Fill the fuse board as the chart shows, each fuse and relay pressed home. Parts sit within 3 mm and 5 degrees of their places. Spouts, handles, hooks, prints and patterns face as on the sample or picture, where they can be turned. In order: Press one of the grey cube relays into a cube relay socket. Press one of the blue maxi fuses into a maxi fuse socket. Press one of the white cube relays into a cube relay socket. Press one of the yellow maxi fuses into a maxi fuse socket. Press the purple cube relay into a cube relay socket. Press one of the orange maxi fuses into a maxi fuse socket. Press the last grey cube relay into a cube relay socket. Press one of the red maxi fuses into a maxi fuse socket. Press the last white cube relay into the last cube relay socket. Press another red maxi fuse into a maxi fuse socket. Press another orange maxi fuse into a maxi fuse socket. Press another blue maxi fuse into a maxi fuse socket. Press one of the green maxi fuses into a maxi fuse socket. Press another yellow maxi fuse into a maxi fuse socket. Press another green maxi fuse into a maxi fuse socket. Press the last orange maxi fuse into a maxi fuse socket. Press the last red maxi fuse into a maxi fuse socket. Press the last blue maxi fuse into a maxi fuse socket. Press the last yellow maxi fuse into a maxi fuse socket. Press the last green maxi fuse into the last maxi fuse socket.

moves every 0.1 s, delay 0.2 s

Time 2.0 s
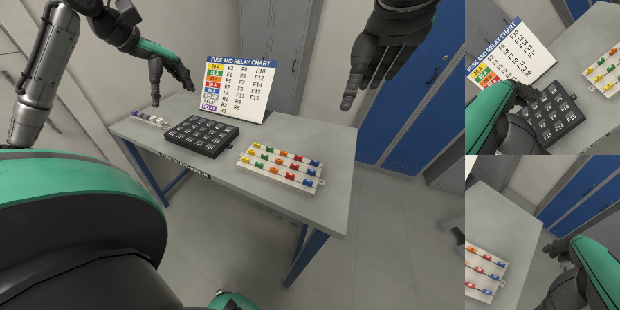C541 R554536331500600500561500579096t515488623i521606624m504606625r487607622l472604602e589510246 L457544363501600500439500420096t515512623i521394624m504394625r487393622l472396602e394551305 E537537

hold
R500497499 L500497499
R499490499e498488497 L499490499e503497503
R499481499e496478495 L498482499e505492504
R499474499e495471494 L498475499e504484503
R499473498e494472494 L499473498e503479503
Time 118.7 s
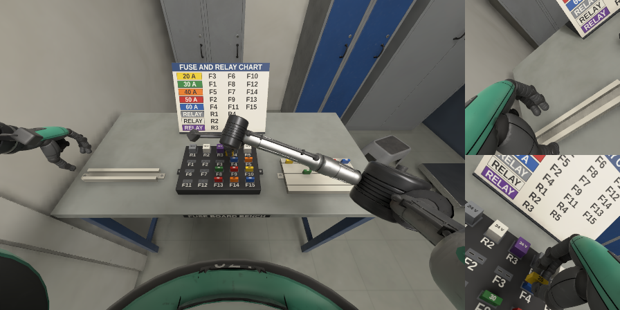C550 R494616351502600502500498600004t515538624i524557625m506557625r490541557l479541552e572577293 L388596328501600501499501400047t515485624i524422626m507422625r490460566l478461560e379569222 E500549

R496511500
R501506500
hold
hold
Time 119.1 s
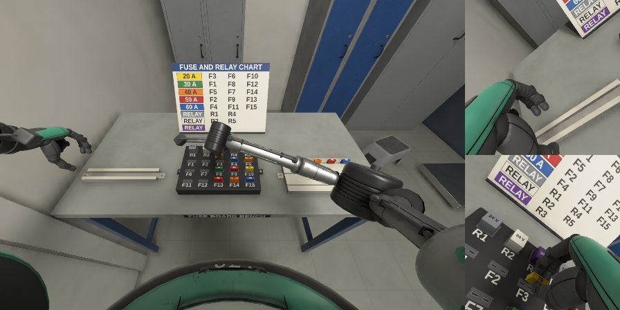C550 R487622352502600502500498600004t515538624i524557625m506557625r490542556l478541551e565579293 L388596328501600501499501400047t515485624i524422626m507422625r490460566l478461560e380569222 E500549

hold
R499502499500499500500
R499503499
R500503499500499499500
R501503500
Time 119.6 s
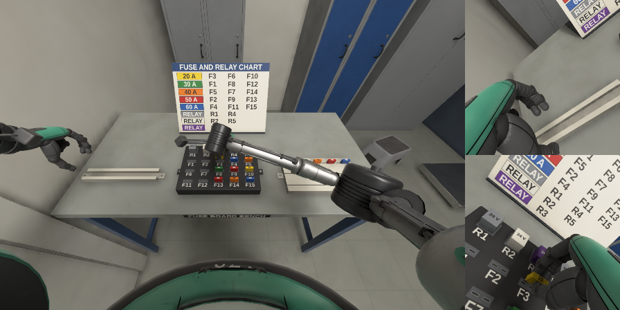C550 R487623352502600502499498600004t515538624i524557625m506557625r490542556l478541551e566580293 L388596328501600501499501400047t515485624i524422626m507422625r490460566l478461560e380569222 E500549

R501504501
R501504501
R501505501
R500507500
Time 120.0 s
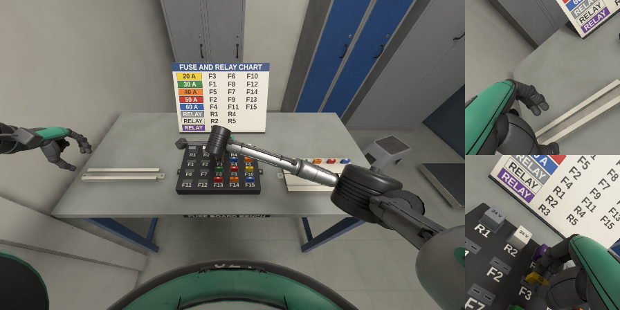C550 R487625352502600502498498600004t515538624i524557625m506557625r490542556l478541551e565580292 L388596328501600501499501400047t515485624i524422626m507422625r490460566l478461560e379569222 E500549

hold
hold
hold
R501503500
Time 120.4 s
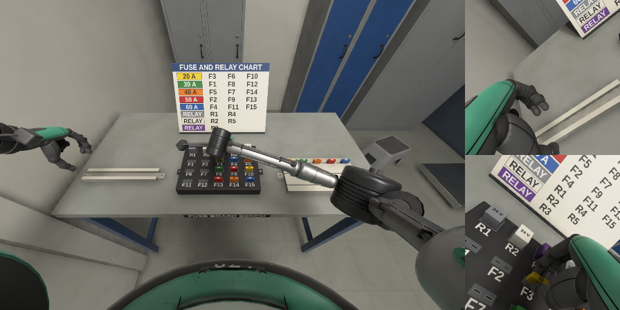C550 R487626352502600503498497600004t515538624i524557625m506557625r490542556l478541551e565580292 L388596328501600501499501400047t515485624i524422626m507422625r490460566l478461560e379569223 E500549

Rt501514495i498493498m499493497r500501500
R501507499t502524490i498488496m499488494
R501511500t503529486i497486494m499486492
R501513499i497486494m499485493
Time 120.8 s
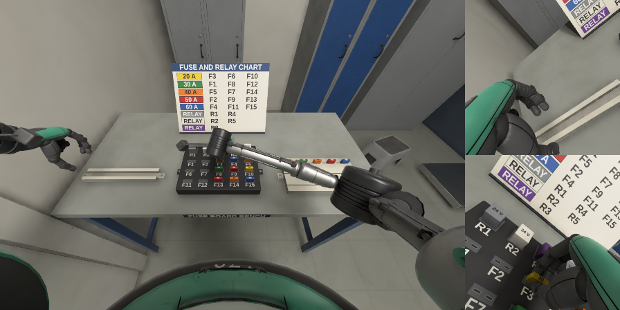C550 R487626352502600503498497600004t515538624i524557625m506557625r490542556l478541551e565580292 L388596328501600501499501400047t515485624i524422626m507422625r490460566l478461560e379569223 E500549

R502515499m499486493l500501500
R502516499t504529486
hold
R501507500
